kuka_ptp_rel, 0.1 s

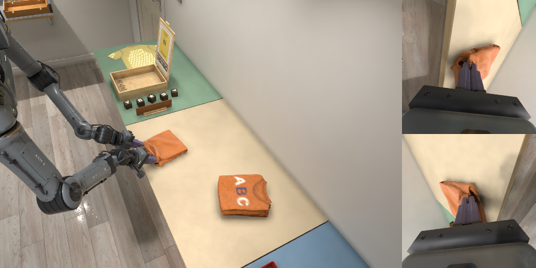R joints 10 19 -64 73 24 -28 -47, 471 -77 843, 73 16 -67, -67 -6 -74, 3. L joints 18 13 -84 67 40 -42 -33, 452 39 844, 74 -1 -67, 67 6 74, 5. Torso joints 727. Base. Camera 222 -883 1861, 38 59 -71, 87 -49 5

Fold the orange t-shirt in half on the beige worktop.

R: PTP_REL {A1 -0.67, A2 0.14, A3 -0.29, A4 0.72, A5 1.06, A6 -0.32, A7 -0.35}
R: GRIP(0.0)
L: PTP_REL {A1 -0.23, A2 0.71, A3 -0.48, A4 0.92, A5 0.07, A6 0.38, A7 -0.35}
L: GRIP(7.1)
